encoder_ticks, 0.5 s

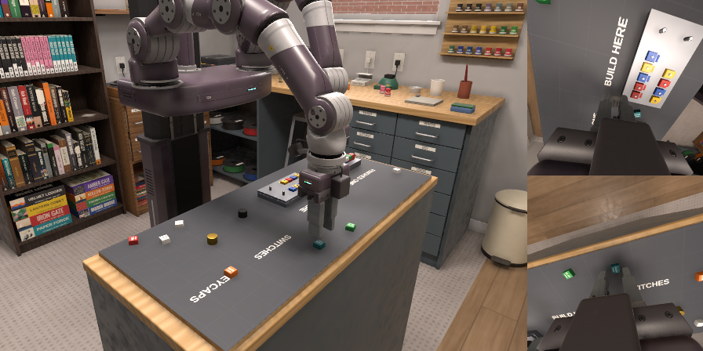R joints 1 64 14 57 0 45 3, 588 -201 904, 1 0 -100, -8 -100 0, 27. L joints -23 43 25 85 -1 26 -62, 453 24 914, 1 0 -100, -100 -7 -1, 17. Torso joints 799. Base. Camera 917 -755 1283, -60 69 -40, 75 66 1
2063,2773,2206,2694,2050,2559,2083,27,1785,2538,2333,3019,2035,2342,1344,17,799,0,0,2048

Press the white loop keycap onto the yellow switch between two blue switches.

2064,2774,2206,2693,2050,2560,2083,27,1669,2537,2336,3020,2040,2344,1419,0,799,0,0,2048
